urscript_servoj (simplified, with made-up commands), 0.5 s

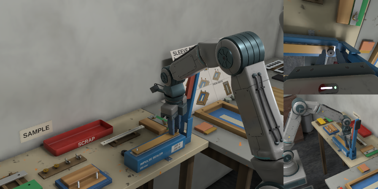R joints -11 23 -19 103 -1 53 155, 550 -65 81, 3 -14 -99, 33 -93 14, 33. Torso joints 382. Camera -312 742 727, 73 -55 -40, -59 -81 3
servoj([-0.1878, 0.3988, -0.3268, 1.7962, -0.0108, 0.9238, 2.7009])
rq_move(179)
set_torso([0.382])

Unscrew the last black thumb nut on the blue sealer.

servoj([-0.1454, 0.3964, -0.2731, 1.7916, -0.0380, 0.9304, 2.4669])
rq_move(255)
